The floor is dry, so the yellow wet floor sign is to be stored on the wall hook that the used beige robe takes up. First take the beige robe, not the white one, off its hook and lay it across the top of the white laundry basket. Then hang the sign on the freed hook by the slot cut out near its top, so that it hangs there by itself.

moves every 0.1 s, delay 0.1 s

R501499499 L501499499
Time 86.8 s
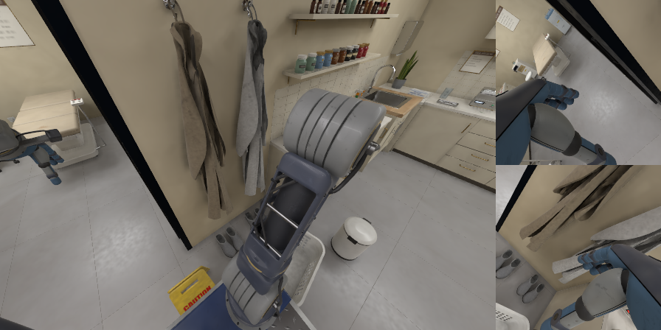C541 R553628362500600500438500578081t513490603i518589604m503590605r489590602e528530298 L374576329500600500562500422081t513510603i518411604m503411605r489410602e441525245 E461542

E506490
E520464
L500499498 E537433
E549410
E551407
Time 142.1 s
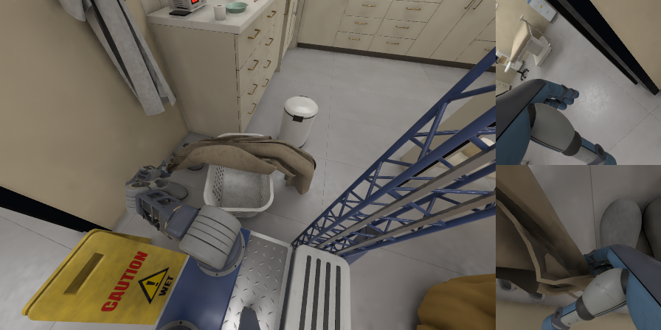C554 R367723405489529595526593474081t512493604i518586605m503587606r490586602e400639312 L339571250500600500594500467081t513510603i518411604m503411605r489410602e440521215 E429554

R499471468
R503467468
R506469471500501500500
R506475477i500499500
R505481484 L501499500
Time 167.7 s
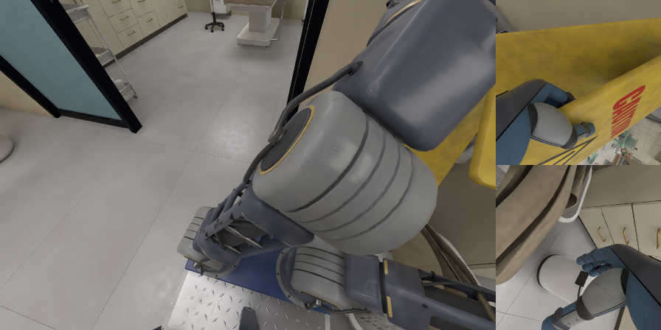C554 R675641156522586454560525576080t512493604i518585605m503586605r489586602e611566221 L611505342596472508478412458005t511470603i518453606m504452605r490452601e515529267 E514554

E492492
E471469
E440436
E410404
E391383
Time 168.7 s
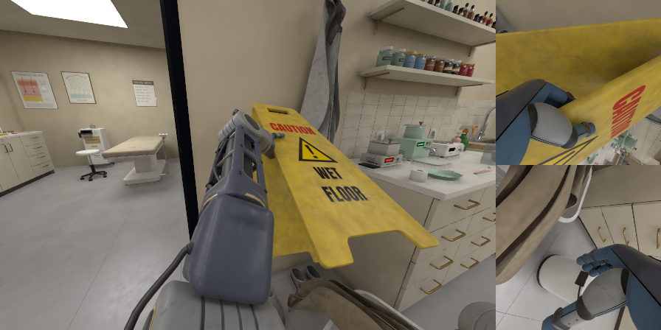C512 R682658280546586478498525597080t512493604i518585605m503586605r489586602e591583289 L515522384569471567509412453005t512470603i518453606m504451605r490452601e488546265 E475513

hold
hold
hold
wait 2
L500496499
R500496499e500499502 L500494499e499497501
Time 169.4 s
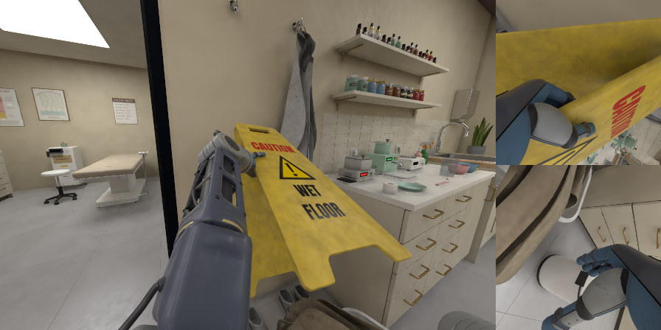C511 R681658284547586479496525597080t512493604i518585605m503586605r489586602e590583291 L511522384568472568510412453005t512470603i518453606m504451605r490452601e487547265 E474512

R500491499e500494502 L500490499e499492500
R500487500e500488501 L499485498e499487500
R500484499e500484500 L499482498e500483500
R500480499e500481500 L500479499t506473487e500481500
R500477499e500479500 L501475499e499480502
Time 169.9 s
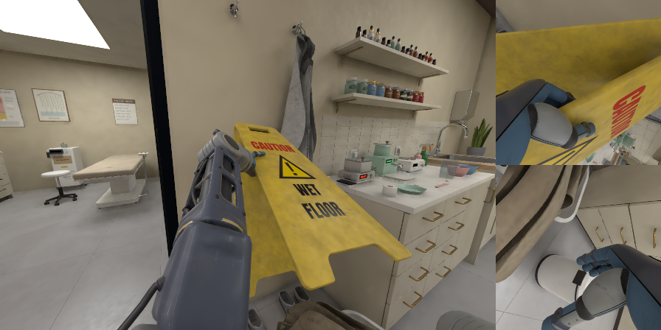C511 R681658284547586479496525597080t512493604i518585605m503586605r489586602e590582291 L511522384568472568510412453005t512470603i518453606m504451605r490452601e487545265 E474512

R500474499e499478500 L500472499e499480503
R500475499e499478500 L500473499e499480502
R500477500e500479500 L499476499e499479501
R499479500e500480501 L499478498e500479500
R499479499e500480501 L499478498e500480500
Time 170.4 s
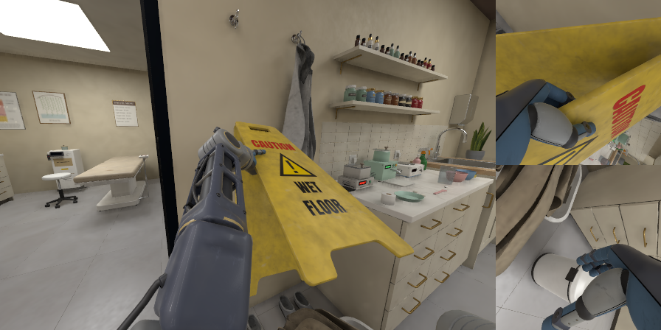C511 R681657284547586479496526597080t512493604i518585605m503586605r489586602e590583291 L511520384568472568510412453005t512470604i518453606m504451605r490452601e487547265 E474512

R500481499e500481500 L500479499e499480500
R500480499e500480499 L500478499e499480501
R500480499e500480500 L499478499e499480501
R500479499e500480500 L499478499e500480500
R500479500e500480500 L500477499e500480501
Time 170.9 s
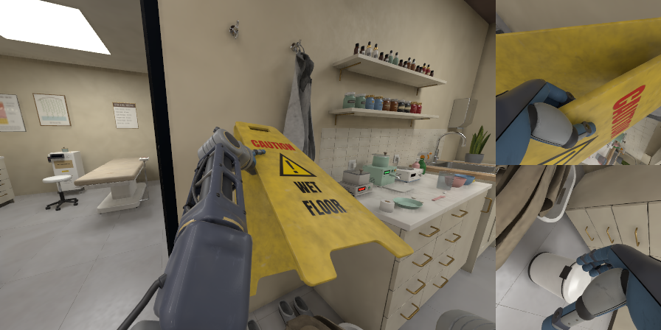C511 R681657283547586479496526597080t512493604i518585605m503586605r489586602e590583291 L511520384568472568510412453005t512470604i518453606m504451605r490452601e487547265 E474512

R500479499e500480500 L500477498e499480501
R500481499e500481501 L500480498e499480499
R499481499e500481501 L500480499e500480499
R499479499e500480500 L499477499e500480501
R500478499e500480500 L499476499e499480501
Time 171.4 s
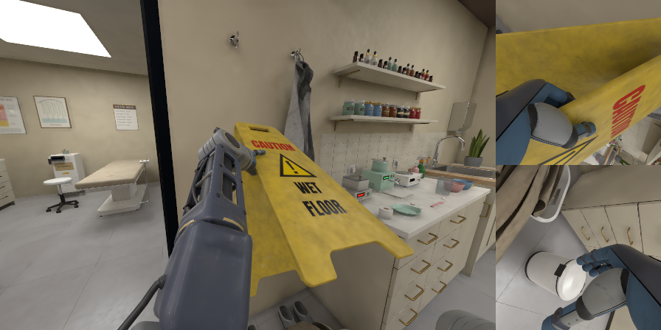C511 R681657283547586479496525597080t512493604i518585605m503586605r489586602e590582291 L512521384568472568510412453005t512470604i518453606m504452605r490452601e487546265 E474512

R500479499e500480500 L500477498e499480500
R500480500e500480500 L500478498t506474487m500508496r500509495e499480500
R500481499e500481500 L500479498e499480500
R500481499e500481500 L499479499e500480500
R499479499e500480500 L500478499e500480501
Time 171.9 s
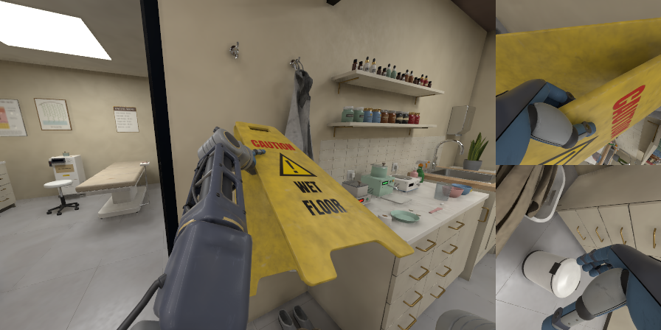C511 R681657284547586479496526597080t512493604i518585605m503586605r489586602e590582291 L512520384568472568510412453005t512470604i518453606m503452605r489452600e487546265 E474512

R499480499e500480500 L499478499e499480500
R500480499e500481500 L500478498e499480500
R500480499e500481500 L500478498e500480500
R500479499e500480500 L500478498e500480500
R500479499e500480500 L499478499e499480501
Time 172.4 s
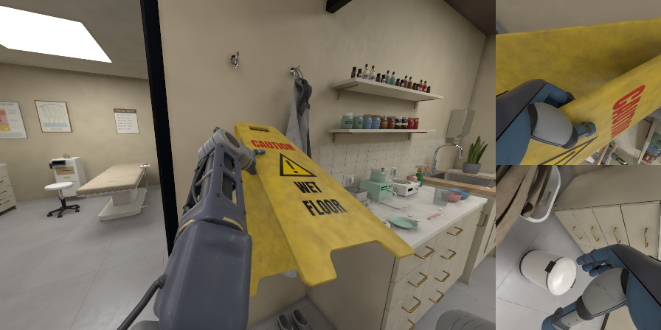C511 R681657284547586479496526597080t512493604i518585605m503586605r489586602e590583291 L512520384568472568510412453005t512470604i518453606m503452605r489452600e487547265 E474512

R500479499e500480500 L499478499e499480501
R499480499e500480500 L500479499e499480500
R499480499e500480501 L500478498e500480500
R500480499e500481501 L500477498e500480500
R500481499e501481500 L499479498e499479499
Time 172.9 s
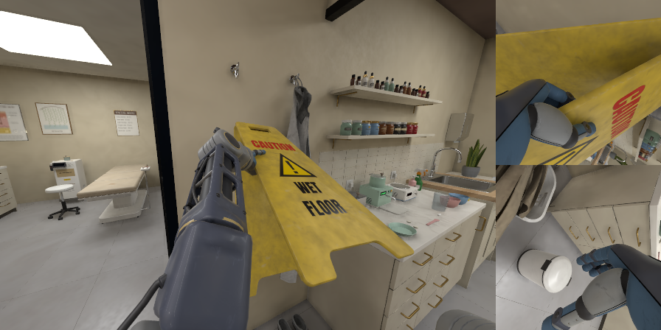C511 R681657284547586479496526597080t512493604i518585605m503586605r489586602e590582291 L511520384568472568510412453005t512470604i518453606m503452605r489452600e487546265 E474512

R500484499e501482500 L499483499e499479497
R499489499e501486500 L499487499e500483498
R499493499e501492500 L501491498e500490498
hold
hold
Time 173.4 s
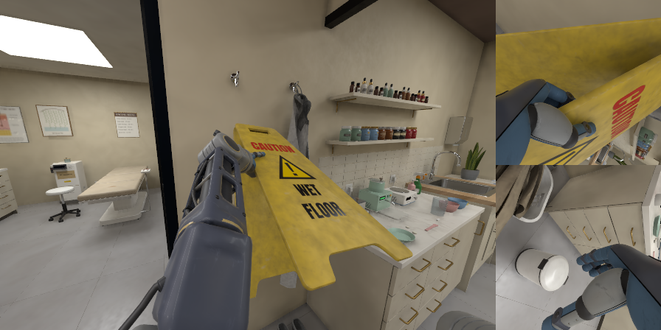C511 R681659284547586479496525597080t512493604i518585605m503586605r489586602e590583291 L512523384568471568510412453005t512470604i518453606m503452605r489452600e487546264 E474512

hold
hold
hold
hold
R500496498 L499495498
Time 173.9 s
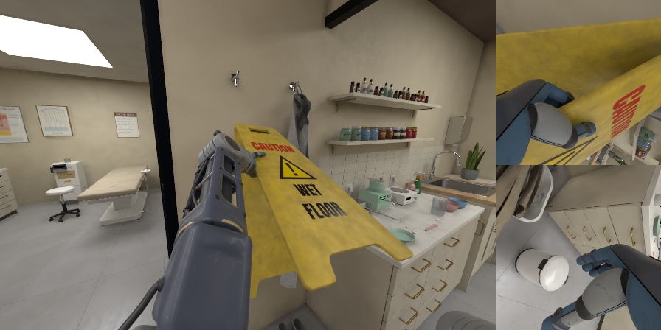C511 R681658284547586479496525597080t512493604i518585605m503586605r489586602e590583291 L512522384568472568510412453005t512470604i518453606m503452605r489452600e487546264 E474512

R500493498e500494500 L499491498e499494501
R500488499e500489500 L499487499e500488501
R500485499e500485501 L500483499e500484500
R499482499e500482500 L500480498e499481500
R499478499e500479500 L500476498e499480501
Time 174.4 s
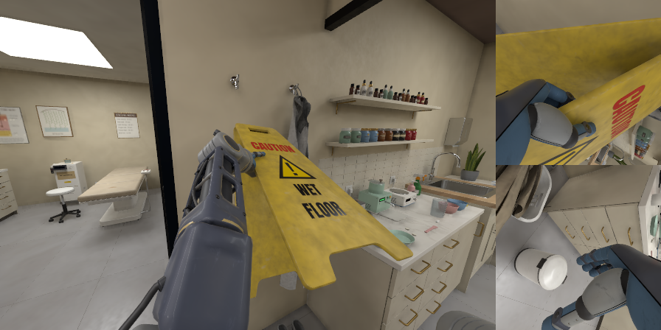C511 R681658284547586479496526597080t512493604i518585605m503586605r489586602e590583291 L511522384568472568510412453005t512470604i518453606m503452605r489452600e487546264 E474512

R500474499e499478500 L500473498e499480503
R500474499e499478500 L500473499e499481503
R500477499e500479500 L499475498e499480502
R500479499e500480500 L499477498e500480500
R499480499e500480500 L499478498e500480500
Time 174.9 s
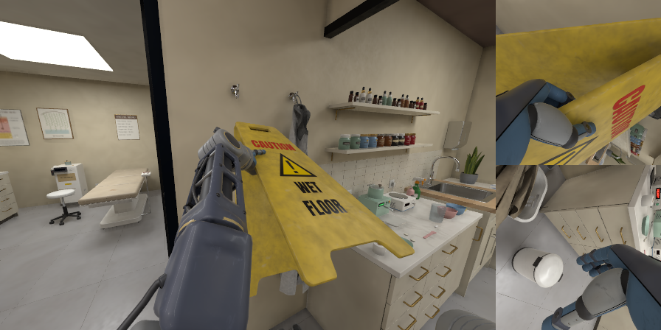C511 R681657284547586479496526597080t512493604i518585605m503586605r489586602e590582291 L511520384568472568510412453005t512470604i518453606m503452605r489452600e487546265 E474512

R499479499e500480500 L500477499e499480501
R500479499e500480500 L500478499e499480501
R500479499e500480500 L499477498e499480501
R500480498e500481500 L499478498t506474488i498522488e500480500
R500480498e500480500 L499478498e500480500
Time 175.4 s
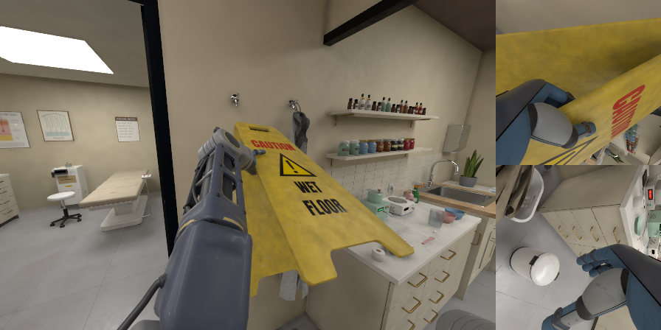C511 R681656284547586479496526597080t512493604i518585605m503586605r489586602e590582291 L511520384568472568510412453005t512470604i518453606m503452605r489452600e487546265 E474512

R499480499e500480500 L500479498e500479500
R499480499e500480501 L500478498e499479500
R500478499e500480500 L500477498e499479501
R500478499e500480500 L499477499e499480501
R500479499e500480500 L499477499e499480501
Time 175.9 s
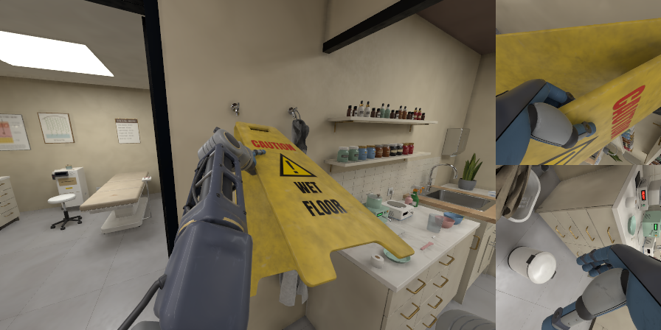C511 R681656284547586479496526597080t512493604i518585605m503586605r489586602e590583291 L511520384568472568510412453005t512470604i518453606m503452605r489452600e487547265 E474512

R499480499e500480500 L500478498e500480500
R499480498e500480500 L500478498e500480500
R500480498e500480500 L499479498e499480500
R500479499e500480500 L499477498e499480501
R500479499e500480500 L500478498e499480500
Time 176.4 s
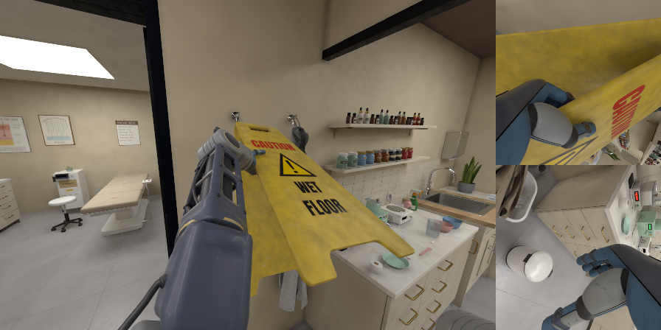C511 R681657284547586479496526597080t512493604i518585605m503586605r489586602e590583291 L511520384568472568510412453005t512470604i518453606m503452605r489452600e487547265 E474512

R499480499e500481501 L500479498e500480500
R499480498e500481501 L499478498e500480500
R500479498e500480500 L499477498e499480501
R500479499e500480500 L499478498e499480500
R499481499e500481500 L500479498e499480500
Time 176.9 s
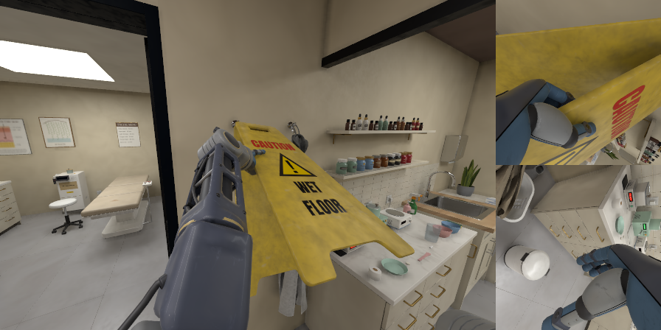C511 R681657283547586479496526597080t512493604i518585605m503586605r489586602e590582291 L511520384568472568510412453005t512470604i518453605m503452605r489452600e487546265 E474512

R499480499e500481500 L500478498e499480500
R500480499e500481500 L499478498e500480500
R500479498e500480500 L499477498e500480501
R499479498e500480500 L500478498e500480501
R499480498e500480500 L500479498e499480500
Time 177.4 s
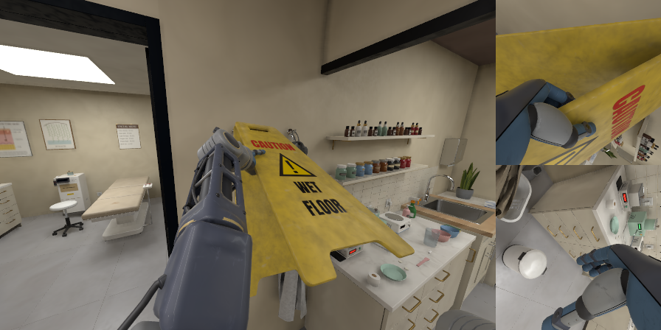C511 R681657283547586479496526597080t512493604i518585605m503586605r489586602e590583291 L512520384568472568510412453005t512470604i518453605m503452605r489452600e487547265 E474512

R500483499e501482500 L499482498e499479498
R500487499e502485500 L499485498e500480497
R500491499e501490500 L500489498e500487498
R499496498 Le499494499
hold
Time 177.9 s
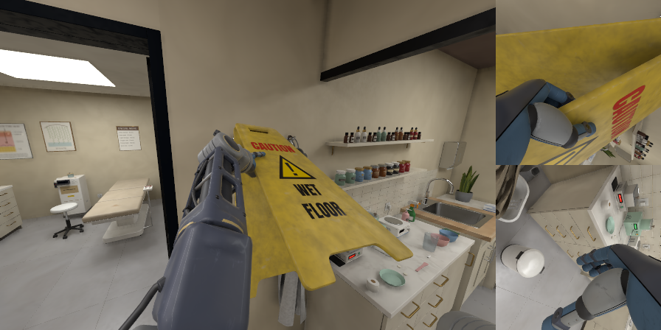C511 R681659284547586479496525597080t512493604i518585605m503586605r489586602e590584291 L512522384568471568510412453005t512470604i518453605m503452605r489452600e487546264 E474512

hold
L495494504500498496500
L491492511500496494500
L488490517500494491500
L487490519500494490500
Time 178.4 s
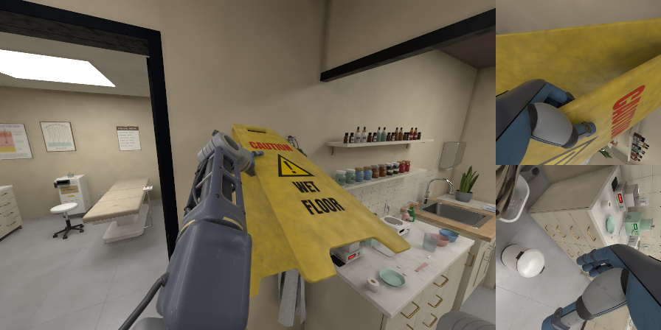C511 R681659284547586479496525597080t512493604i518585605m503586605r489586602e590583291 L508520389562468571507411454005t512470604i518453605m503452605r489452600e487548269 E474512

L488491516500494491500
L491492511499495493500
L495494505
hold
hold
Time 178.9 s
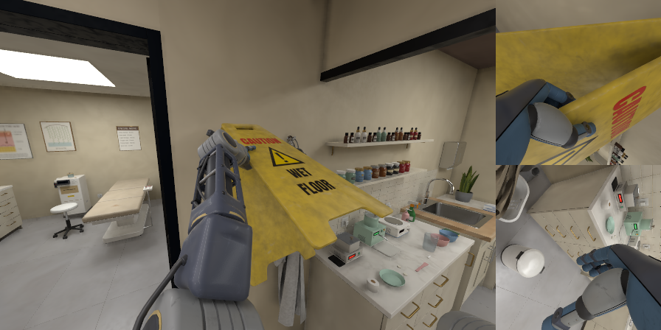C511 R681659283547586479496525597080t512493604i518585605m503586605r489586602e590583291 L504518395555465576503410456005t512470604i518453605m503452605r489452600e487551276 E474512

hold
L500497498501500498500
hold
L499497501i499522489m501509496r502510494
L496496506
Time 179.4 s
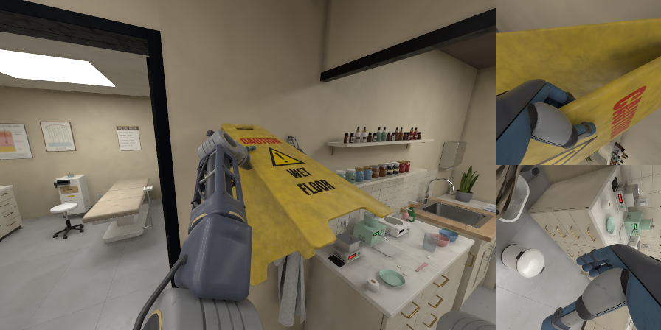C511 R681659284547586479496525597080t512493604i518585605m503586605r489586602e590583291 L504518396555465576503410456005t512470604i517453606m504452605r490452600e487551276 E474512

L494496511501500497500
L493497514501499496500t507475488i500522489r500508495
L494497514
L494497512
L496497507500500498500
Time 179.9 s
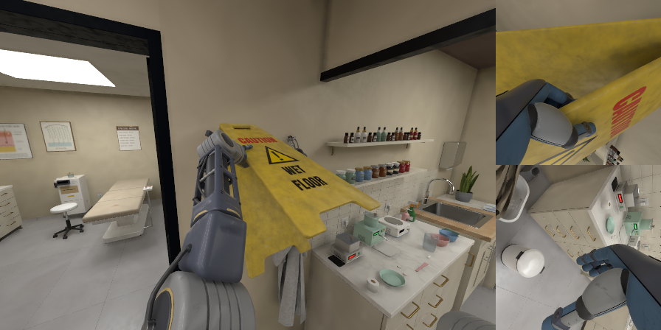C511 R681658283547586479496525597080t512493604i518585605m503586605r489586602e590583291 L501518404553464576502410456005t512470604i516453606m504451605r490451599e484555286 E474512

hold
hold
hold
L499497498i500521489r501508496
L499497499
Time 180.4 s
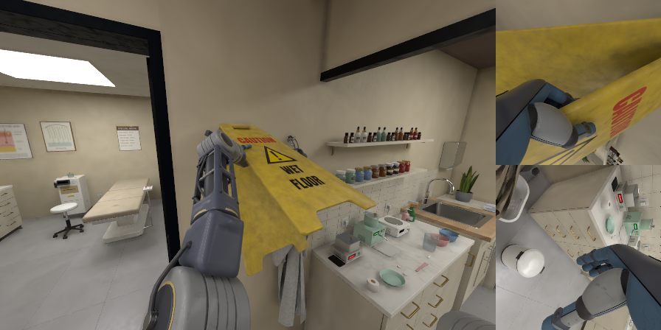C511 R681658283547586479496526597080t512493604i518585605m503586605r489586602e590583291 L501518404553464576502410456005t512470604i516453606m504451605r490451599e484555287 E474512

L498497501
L497498503
L497498503
L498497502
L497497502
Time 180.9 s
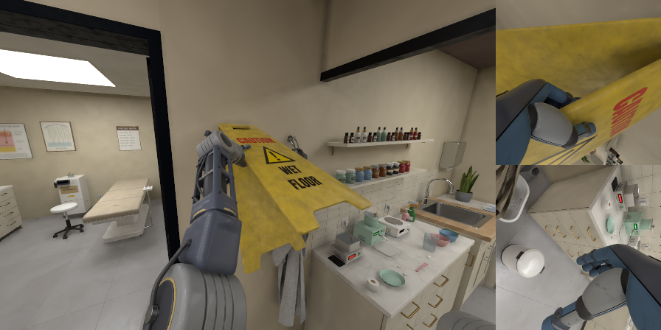C511 R681658283547586479496526597080t512493604i518585605m503586605r489586602e590583291 L500518407553464576502410456005t512470604i517453606m504451605r490451599e482557290 E474512

L497497503
L497497503
L497497503
L497497502
L497498502
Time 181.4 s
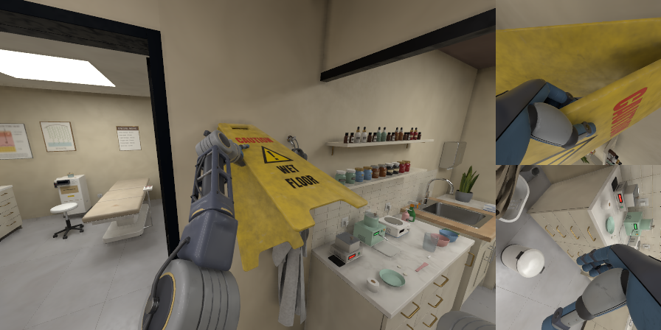C511 R681658283547586479496526597080t512493604i518585605m503586605r489586602e590583291 L499518409553464576502410456005t512470604i517453606m504451605r490451599e480558294 E474512

L497497503i499522489r501507497
L496497504
L500498498
L500498497
hold
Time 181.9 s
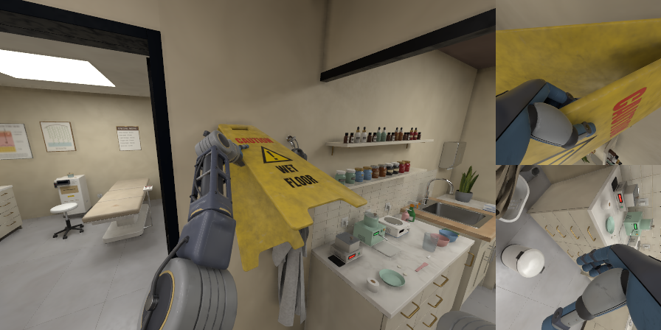C511 R681658284547586479496525597080t512493604i518585605m503586605r489586602e590583291 L499519409554464576502410456005t512470604i517453606m504451605r491451599e480558294 E474512

hold
hold
hold
L500501499
L501505499
L501508499
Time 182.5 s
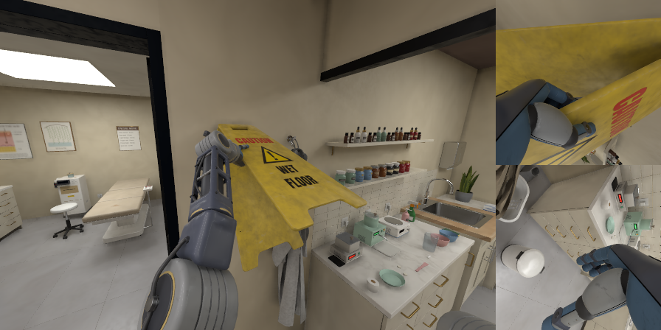C511 R681658283547586479496525597080t512493604i518585605m503586605r489586602e590583291 L499520410554464576502410456005t512470604i517453606m504451605r491451599e481558293 E474512

L500508499501500498500
L499508499502501498500t508474488r500506497
L499508500
L498509500502501499500
L498510499503501500500
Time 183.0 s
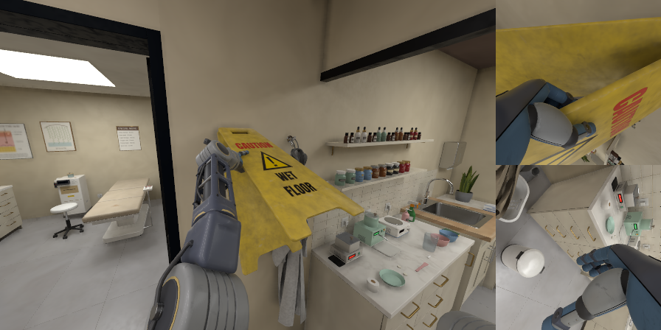C511 R681658283547586479496526597080t512493604i518585605m503586605r489586602e590583291 L499526410555463575502411454005t512470604i517453606m504451605r491451599e484557290 E474512

L497510499505501500500
L497510499505501500500
L496509500504501500500
L498508500504501500500
L499504499
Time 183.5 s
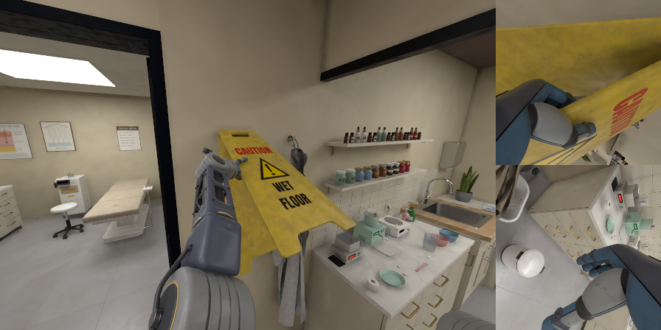C511 R681658283547586479496526597080t512493604i518585605m503586605r489586602e590583291 L497533411557459571504415448005t512470604i517453606m504451605r491450599e485556287 E474512

hold
hold
hold
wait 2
L499497497
L499497496t509474488m500511495r500505498
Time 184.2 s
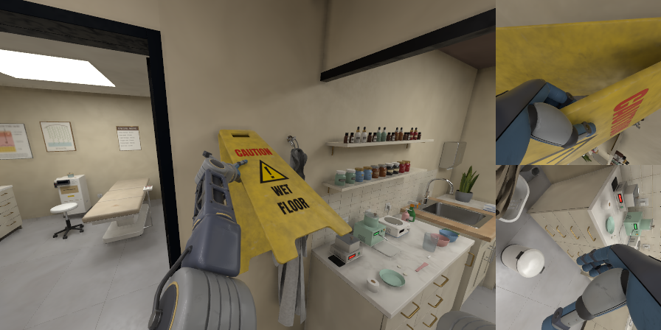C511 R681658283547586479496526597080t512493604i518585605m503586605r489586602e590583291 L497533411558459571504415447005t512470604i517453606m504451605r491450599e485555286 E474512

hold
hold
L500498496500500500500t508478491i499519491m500509496
Lt503490497i500508497m500504498r500502499
L500498497t500501500i500499500m500499500r500499500
